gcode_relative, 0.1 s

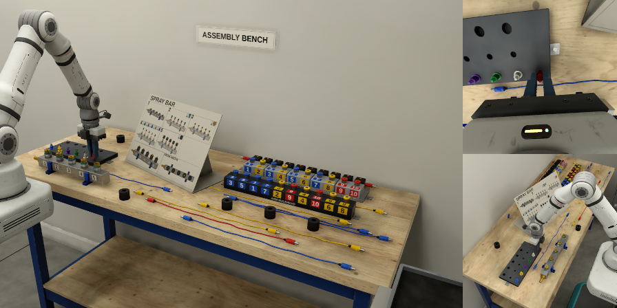R 531 79 46, -1 0 -100, -2 -100 0, 12. Base. Camera -716 -1198 741, 82 43 -38, 47 -88 1

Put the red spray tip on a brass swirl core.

G91 G1 X-13.0 Y5.6 Z9.7 A0.0 B0.0 C0.0 S8.1
